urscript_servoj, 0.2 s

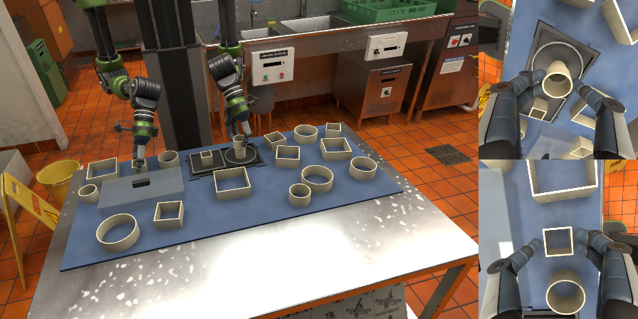R joints -24 -14 121 -30 -74 -165, 412 -177 50, 1 -34 -94, -100 -4 0, 50, tips 0 -34 146, 12 33 147, -12 33 147. L joints -16 -8 124 -23 -82 -148, 443 163 85, 0 1 -100, 94 34 0, 37, tips 0 27 146, 12 -27 147, -12 -27 147. Torso joints 720. Base. Camera 1277 -9 626, -79 16 -59, 24 97 -6
servoj([-0.4276, -0.2493, 2.1059, -0.5301, -1.2958, -2.8802]) # right
rq_move(154) # right
set_thumb([0.000, -0.034, 0.146]) # right
set_index([0.012, 0.033, 0.147]) # right
set_middle([-0.012, 0.033, 0.147]) # right
servoj([-0.2755, -0.1476, 2.1610, -0.3943, -1.4290, -2.5830]) # left
rq_move(180) # left
set_thumb([0.000, 0.027, 0.146]) # left
set_index([0.012, -0.027, 0.147]) # left
set_middle([-0.012, -0.027, 0.147]) # left
set_torso([0.720])
set_base([0.000, 0.000, 0.0000])

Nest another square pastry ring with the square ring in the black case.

servoj([-0.4276, -0.2555, 2.0808, -0.5341, -1.2666, -2.8633]) # right
rq_move(173) # right
set_thumb([0.000, -0.029, 0.146]) # right
set_index([0.012, 0.028, 0.147]) # right
set_middle([-0.012, 0.027, 0.147]) # right
servoj([-0.2767, -0.1640, 2.1225, -0.3983, -1.3790, -2.5599]) # left
rq_move(210) # left
set_thumb([0.000, 0.022, 0.144]) # left
set_index([0.012, -0.023, 0.146]) # left
set_middle([-0.012, -0.023, 0.146]) # left
set_base([0.000, 0.000, -0.0001])
